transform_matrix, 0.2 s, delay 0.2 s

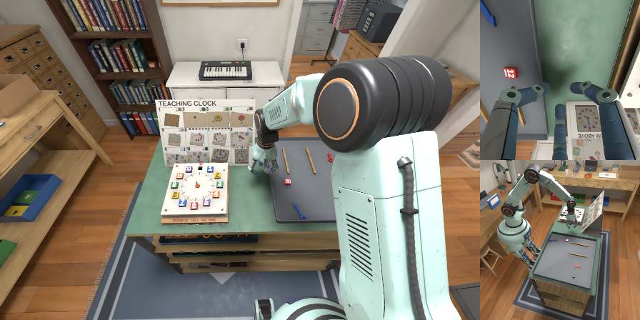R 506 123 100, 3 0 -100, 49 87 2, 38, tips 0 -27 147, 24 13 147, -23 14 146. Base. Head 0 50. Camera 47 210 702, 64 0 -77, 0 -100 0
matrix: -0.869 0.495 0.032 0.506 0.495 0.869 -0.001 0.123 -0.029 0.015 -0.999 0.100; gripper: 0.038; thumb: 0.000 -0.027 0.147; index: 0.024 0.013 0.147; middle: -0.023 0.014 0.146
base: 0.000 0.000 0.000
head: 0.000 0.873

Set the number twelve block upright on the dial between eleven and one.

matrix: -0.985 0.173 0.006 0.499 0.173 0.985 -0.004 0.021 -0.006 -0.003 -1.000 0.088; gripper: 0.039; thumb: 0.000 -0.027 0.146
head: 0.002 0.873
